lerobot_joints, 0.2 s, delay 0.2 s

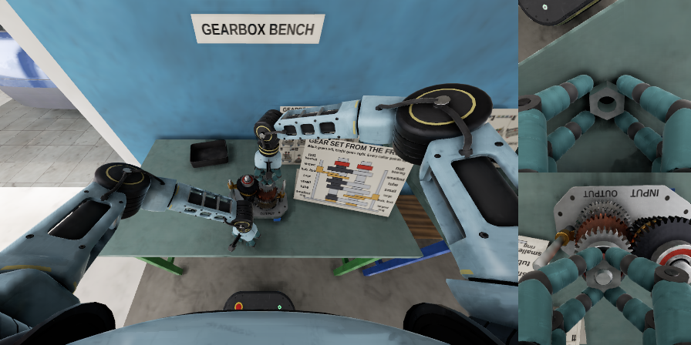R joints 102 10 -121 78 -71 65 151, 503 -27 229, 0 0 -100, 1 100 0, 1, tips 19 -9 129, 19 8 131, -19 6 130, -19 -8 131. L joints 71 16 -123 91 -114 54 149, 358 52 14, 0 0 -100, 50 87 0, 19, tips 19 18 130, 19 -17 130, -19 -17 130, -19 17 130. Torso joints 855. Base. Head 0 52. Camera 130 1 728, 62 0 -78, 0 -100 0
{"right_j1.pos": 102.4, "right_j2.pos": 10.0, "right_j3.pos": -120.7, "right_j4.pos": 78.4, "right_j5.pos": -70.6, "right_j6.pos": 65.4, "right_j7.pos": 151.3, "right_grip.pos": 1, "right_thumb_x.pos": 19.4, "right_thumb_y.pos": -9.4, "right_thumb_z.pos": 129.5, "right_index_x.pos": 18.6, "right_index_y.pos": 8.3, "right_index_z.pos": 130.9, "right_middle_x.pos": -18.6, "right_middle_y.pos": 5.8, "right_middle_z.pos": 129.9, "right_ring_x.pos": -18.6, "right_ring_y.pos": -7.7, "right_ring_z.pos": 130.6, "left_j1.pos": 71.5, "left_j2.pos": 16.3, "left_j3.pos": -123.2, "left_j4.pos": 91.4, "left_j5.pos": -113.6, "left_j6.pos": 54.0, "left_j7.pos": 148.5, "left_grip.pos": 17, "left_thumb_x.pos": 18.7, "left_thumb_y.pos": 17.7, "left_thumb_z.pos": 130.3, "left_index_x.pos": 18.6, "left_index_y.pos": -17.4, "left_index_z.pos": 130.3, "left_middle_x.pos": -18.6, "left_middle_y.pos": -17.0, "left_middle_z.pos": 130.2, "left_ring_x.pos": -18.6, "left_ring_y.pos": 17.3, "left_ring_z.pos": 130.4, "t1.pos": 854.8, "forward.pos": 0.0, "left.pos": 0.0, "turn_left.pos": 0.0, "pan.pos": 0.1, "tilt.pos": 51.5}

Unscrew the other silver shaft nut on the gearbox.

{"right_j1.pos": 101.7, "right_j2.pos": 10.2, "right_j3.pos": -120.1, "right_j4.pos": 78.2, "right_j5.pos": -71.3, "right_j6.pos": 65.8, "right_j7.pos": 143.5, "right_grip.pos": 0, "right_thumb_x.pos": 18.4, "right_thumb_y.pos": 6.1, "right_thumb_z.pos": 122.0, "right_index_x.pos": 18.6, "right_index_y.pos": -22.7, "right_index_z.pos": 110.9, "right_middle_x.pos": -18.6, "right_middle_y.pos": -21.2, "right_middle_z.pos": 112.9, "right_ring_x.pos": -18.6, "right_ring_y.pos": 22.0, "right_ring_z.pos": 111.7, "left_j1.pos": 74.8, "left_j2.pos": 18.5, "left_j3.pos": -122.0, "left_j4.pos": 96.5, "left_j5.pos": -112.3, "left_j6.pos": 56.5, "left_j7.pos": 149.0, "left_grip.pos": 31, "left_thumb_x.pos": 18.7, "left_thumb_y.pos": 31.2, "left_thumb_z.pos": 131.8, "left_index_x.pos": 18.6, "left_index_y.pos": -27.6, "left_index_z.pos": 131.5, "left_middle_x.pos": -18.6, "left_middle_y.pos": -26.0, "left_middle_z.pos": 131.3, "left_ring_x.pos": -18.6, "left_ring_y.pos": 27.1, "left_ring_z.pos": 131.2, "t1.pos": 854.7, "forward.pos": 0.0, "left.pos": -0.1, "turn_left.pos": 0.0, "pan.pos": 0.1, "tilt.pos": 51.5}
